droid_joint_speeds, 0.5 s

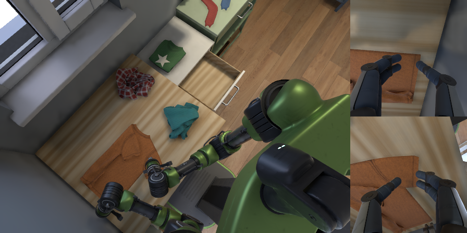R joints -67 4 110 -44 -112 -100, 293 108 823, 0 1 -100, -87 50 0, 30, tips 0 -24 145, 12 23 147, -12 23 147. L joints 12 -15 127 -39 -98 -115, 351 351 813, 0 0 -100, 4 100 0, 30, tips 0 24 145, 12 -23 146, -12 -23 147. Torso joints 574. Base. Camera 210 106 1918, 15 -24 -96, -79 -61 3

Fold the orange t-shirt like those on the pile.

[-0.01, -0.02, -0.10, 0.02, 0.07, 0.10, 0.76, 0.000, 0.000, 0.000, 0.000, 0.000, 0.000, 0.000, 0.000, 0.000, 0.00, -0.03, -0.07, 0.01, 0.08, 0.07, 0.76, 0.000, 0.000, 0.000, 0.000, 0.000, 0.000, 0.000, 0.000, 0.000, 0.000, 0.000, 0.000, 0.000]
